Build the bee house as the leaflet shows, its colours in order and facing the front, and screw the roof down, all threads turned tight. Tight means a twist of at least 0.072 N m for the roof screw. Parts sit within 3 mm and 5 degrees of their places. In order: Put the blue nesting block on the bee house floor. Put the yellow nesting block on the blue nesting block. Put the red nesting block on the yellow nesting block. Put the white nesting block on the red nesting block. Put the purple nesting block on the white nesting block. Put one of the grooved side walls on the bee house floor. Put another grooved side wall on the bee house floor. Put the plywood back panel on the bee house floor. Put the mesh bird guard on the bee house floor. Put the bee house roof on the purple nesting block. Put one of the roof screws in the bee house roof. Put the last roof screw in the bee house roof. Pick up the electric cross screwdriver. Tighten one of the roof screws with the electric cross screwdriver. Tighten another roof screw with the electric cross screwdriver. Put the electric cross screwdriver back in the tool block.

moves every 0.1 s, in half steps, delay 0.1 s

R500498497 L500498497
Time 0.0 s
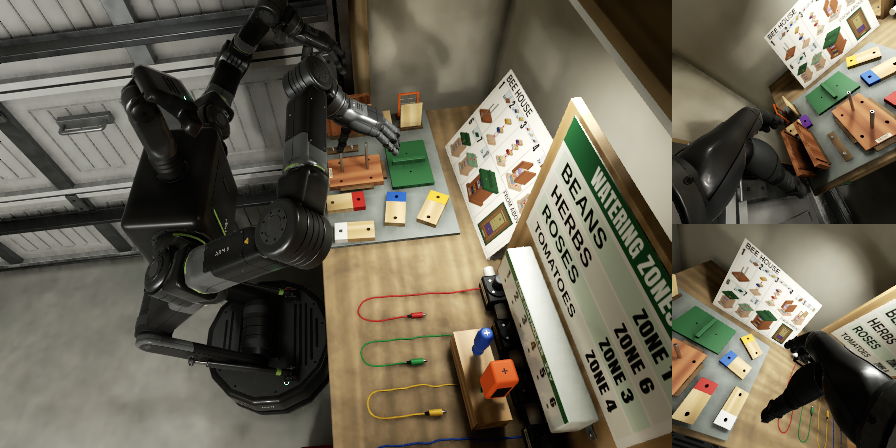C554 R504667425500600500600500506096t515488623i521606624m504606625r487607622l472604602e475636345 L475682516500600500400500494096t515512623i521394624m504394625r487393622l472396602e404688545

R497492498 L500492497
R497480498e498486503 L497480498e498486499
R497464498e496470505 L497462498e496468499
R497448498501500498500e495456503 L497446498e493448499
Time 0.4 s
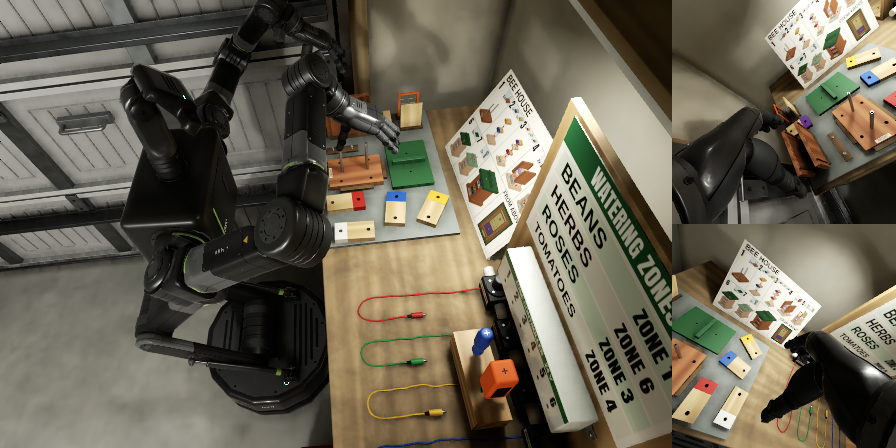C554 R504665425500600500600500506096t515488623i521606624m504606625r487607622l472604602e475635345 L475680516500600500400500494096t515512623i521394624m504394625r487393622l472396602e403686545

R498498496500500500500e500500503 L500496497500500500500
hold
hold
hold
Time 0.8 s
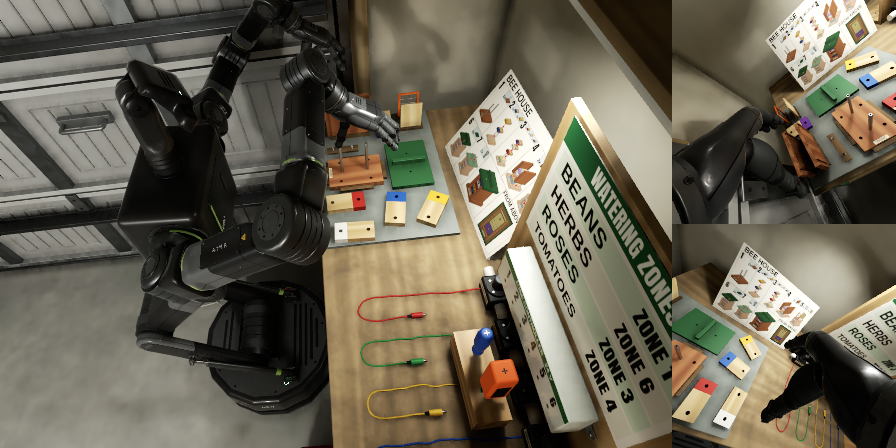C554 R504664425500600500600500506096t515488623i521606624m504606625r487607622l472604602e474633345 L475679515500600498400500495096t515512623i521394624m504394625r487393622l472396602e403684545

hold
L500496497500500500500
Le508512499
L500498497e514520498
Le524522496
hold
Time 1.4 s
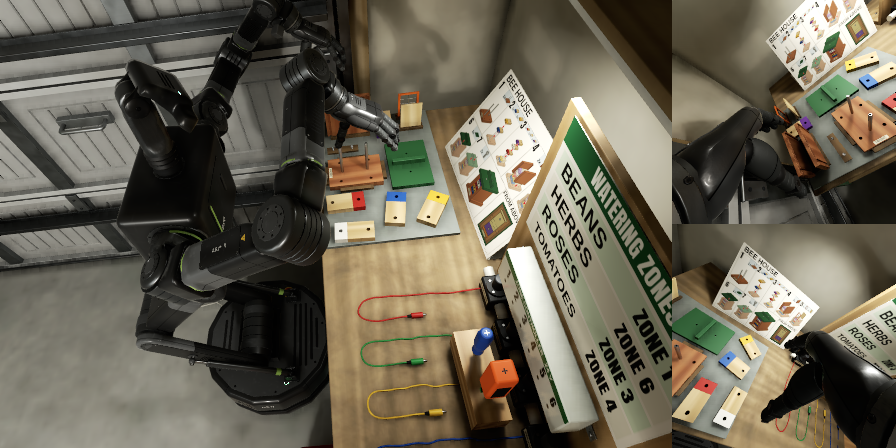C554 R504664424500600500600500506096t515488623i521606624m504606625r487607622l472604602e474633345 L475679515500600498400500495096t515512623i521394624m504394625r487393622l472396602e404685545

hold
L500498497
hold
R500498497
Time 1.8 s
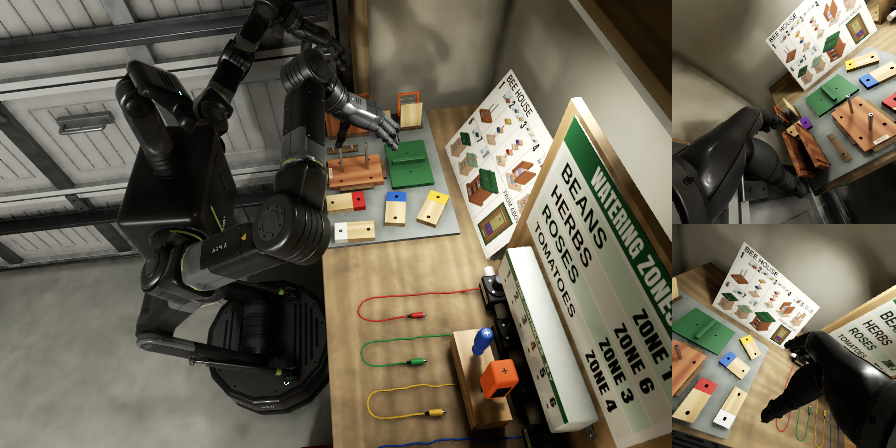C554 R504664425500600500600500506096t515488623i521606624m504606625r487607622l472604602e474633345 L475679516500600498400500495096t515512623i521394624m504394625r487393622l472396602e406687545

B499495497
B497482489
B493467480
B490455472
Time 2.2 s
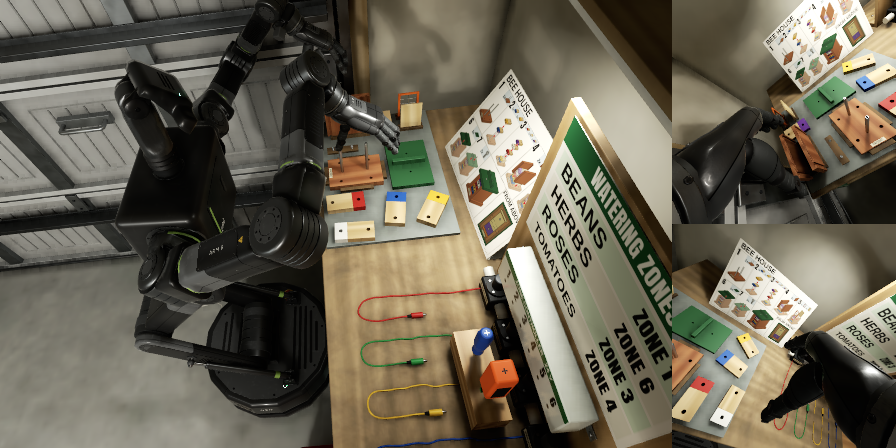C554 R504664420500600499600500504096t515488623i521606624m504606625r487607622l472604602e473633341 L477680511500600497400500497096t515512623i521394624m504394625r487393622l472396602e407687542

B489450469
B491453472
B493465479
B496482489
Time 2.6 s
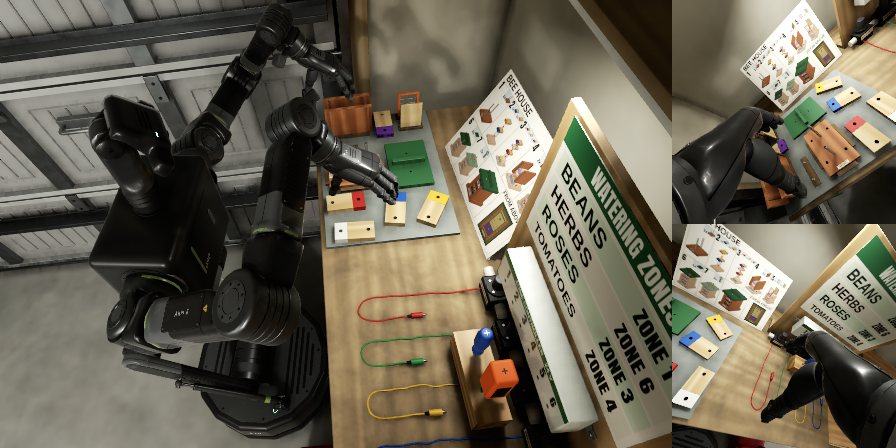C554 R501663386500600501600500495096t515488623i521606624m504606625r487607622l472604602e464634315 L481678480500600499400500505096t515512623i521394624m504394625r487393622l472396602e415686521

hold
hold
hold
hold
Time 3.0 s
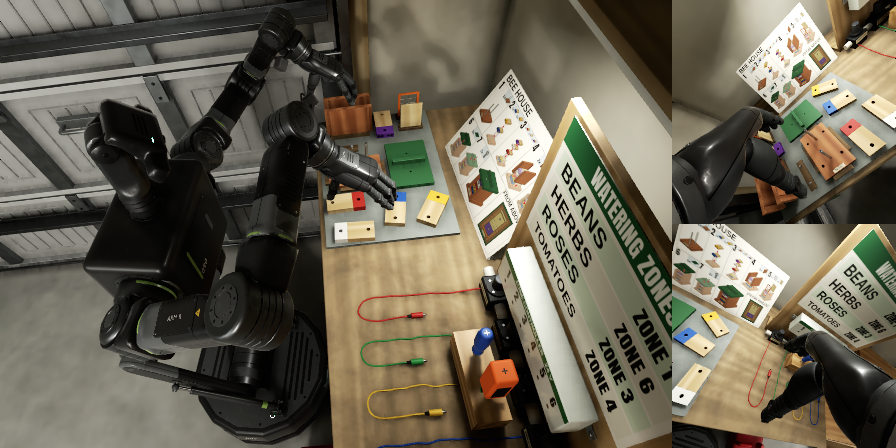C554 R500664387500600499600500495096t515488623i521606624m504606625r487607622l472604602e462633311 L482680481500600498400500506096t515512623i521394624m504394625r487393622l472396602e417688516

hold
hold
hold
hold
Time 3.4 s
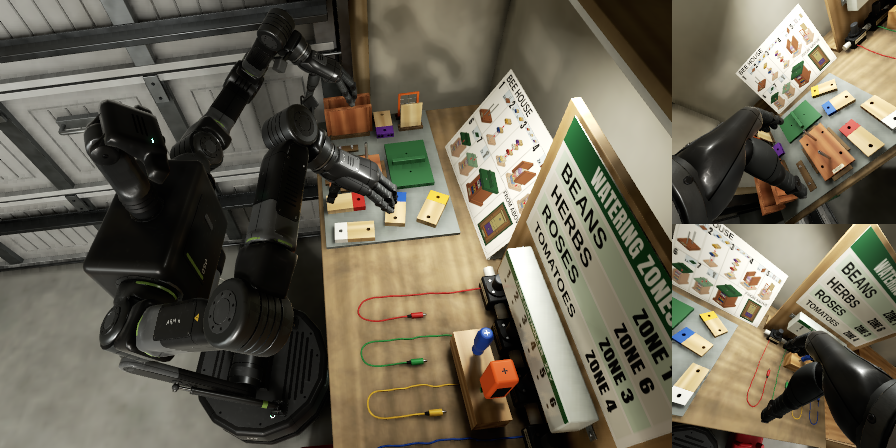C554 R500664385500600500600500494096t515488623i521606624m504606625r487607622l472604602e462634310 L481679478500600499400500506096t515512623i521394624m504394625r487393622l472396602e417687516

hold
hold
hold
hold
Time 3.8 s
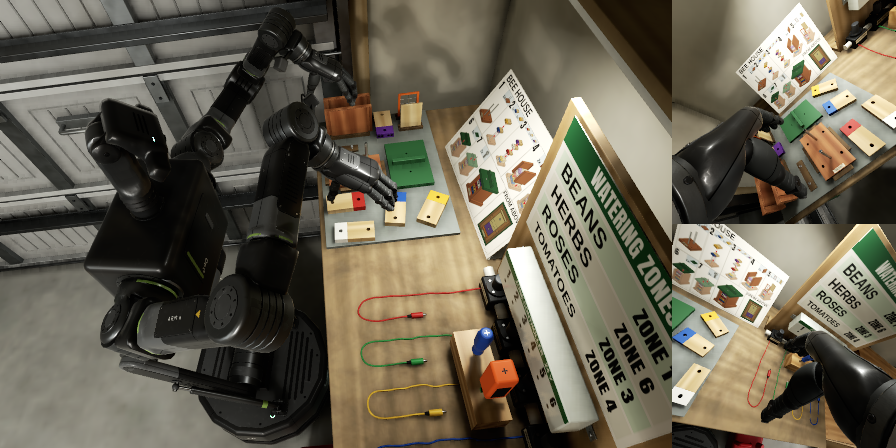C554 R501664386500600500600500494096t515488623i521606624m504606625r487607622l472604602e462633310 L482679479500600498400500506096t515512623i521394624m504394625r487393622l472396602e417687516

Li501500500r500513502l500503502
Li502500500m501500500r501546492l502524507
Lm502500500r502562468l506556494
Li502500500r502551450l507562465
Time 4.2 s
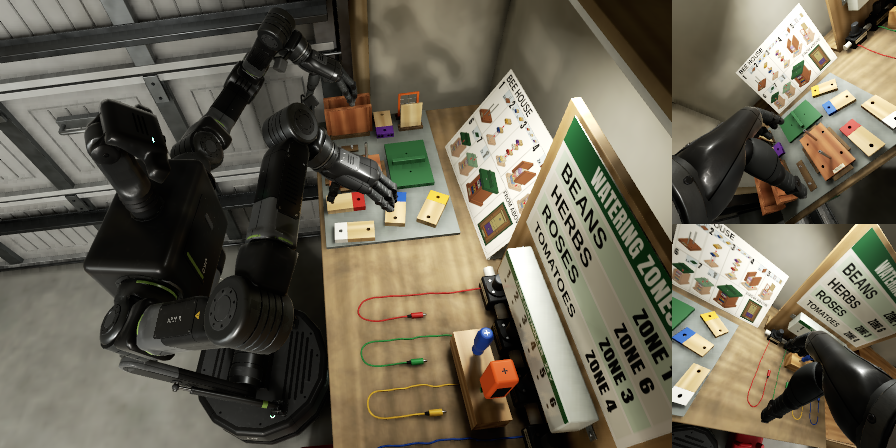C554 R500664386500600500600500494096t515488623i521606624m504606625r487607622l472604602e462633310 L482679479500600498400500506096t515512623i522395624m504394625r488423620l473410608e417687516

Lr501522456l504540454
Lr501505477l502511463
Ll501500487
Lt500499500i500501500m500501500r501500495l501499494
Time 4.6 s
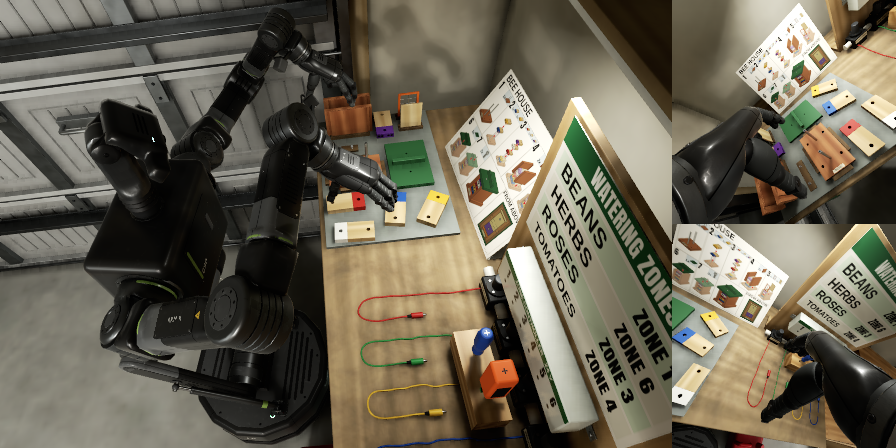C554 R500664386500600500600500494096t515488623i521606624m504606625r487607622l472604602e462633310 L482679479500600498400500506096t515512623i524395624m506394625r490460571l478462563e417687516

R494504485504496501500 L509506492497500500500l500500498e497500500
R486512463510492500500 L523520480494500501500i500503501l500499498e488488503
R478522440516488500500 L541538466492502501500t500497501m500504500e483482505
R474528423521486499500 L554548453490502500500e489476504
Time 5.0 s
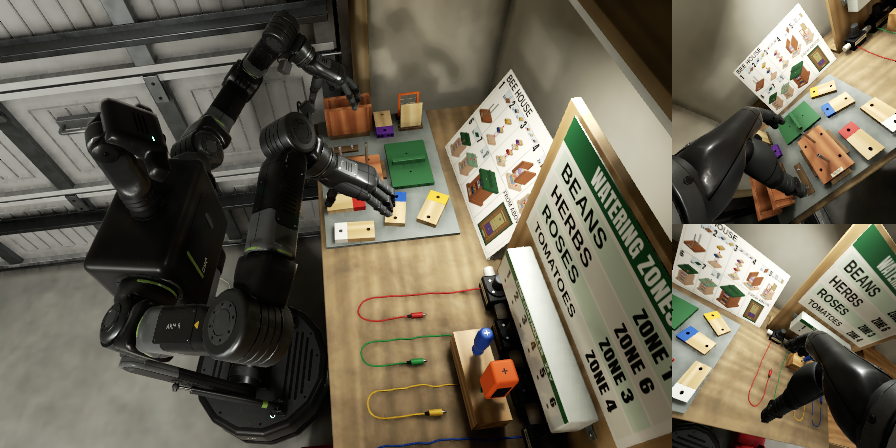C554 R499665382500600504600500498096t515488623i521606624m504606625r487607622l472604602e462635306 L484682477499600496400500506096t515511623i524396625m506395625r490460567l479461560e416686516

R471532414524484501500 L563558448487502500500t500494501i500504500m500505500e518502496
R471532411524482501500 L570562446486502499500t500494501i500502500m500501500r500500499
R469534410525480504500 L578568442486504499500t500486502i500506501m500504500r500500498l500500498
R469536413525480504500 L578570442484502500500t500497500i500503500m500505500r500500499l500500499
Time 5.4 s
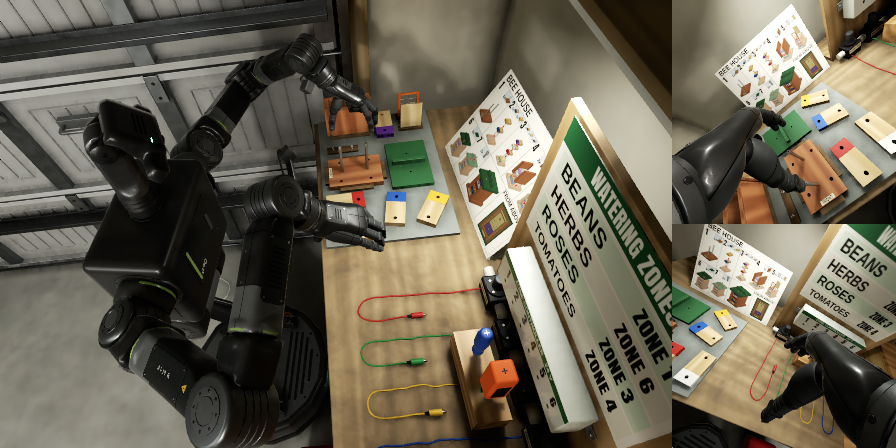C554 R493672366499598520600499509096t515488623i521606624m504606625r487607622l472604602e457646282 L497694467499599487400500508090t515504625i524400625m506399625r490460566l479461560e419686515

R469536410525480504500 L576570442484502500500t500497500i500505500l501500500
R466536410525480504500 L573566443486502499500m501505500r500500501l500500501
R466536410525480507500 L570568443487502500500t500498499i500504499m501505500
R466536410524480508500 L570572446487502500500i500504500m500505500
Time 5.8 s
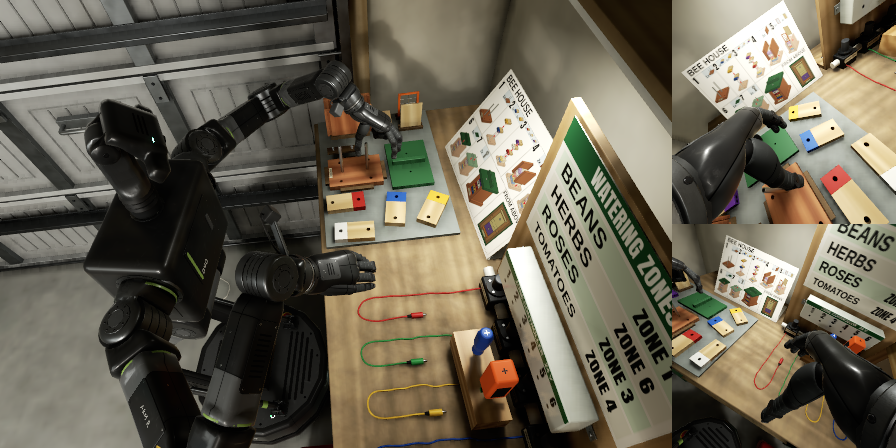C554 R487679350492593535597499523096t515488623i521606624m504606625r487607622l472604602e443662260 L512708456497597477400500510079t515500625i524406626m506405625r490460566l479461559e432700508

R473530421522484507500 L561580454487502500500t500497500i500505500m500505500
R478524437516488505500 L547588466490502500500t500497500i500503500m500502500
R485514460510492503500 L527584478t500488500i500507500m500506499r500500498l500500498
L512568491t500498500i500501500m500501500r499500500l501500500
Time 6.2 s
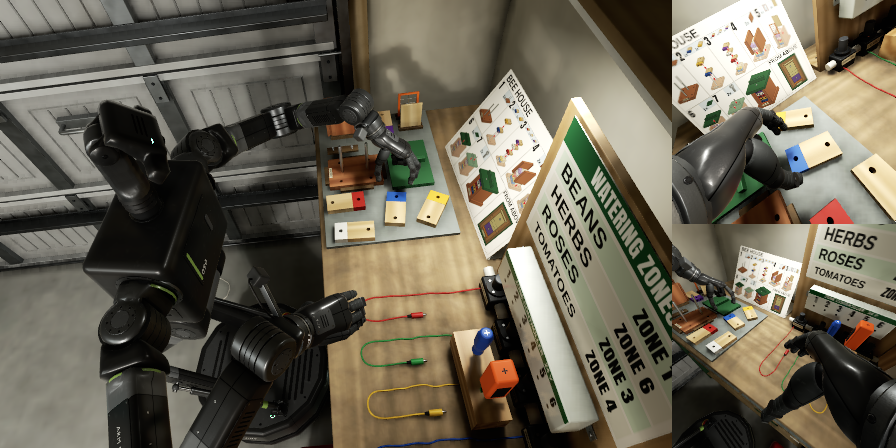C554 R482685335485587546595499533096t515488623i521606624m504606625r487607622l472604602e423673248 L523724447496595470401499512071t515496625i524411625m506410625r490460566l479461560e439711500

R498500496502498501500 L503542500t500490500i500505500m500506500r500500498l500500499
L499520502t500504500i500498500m500499501r500500501l500500501
Li500498500
Lm500497500
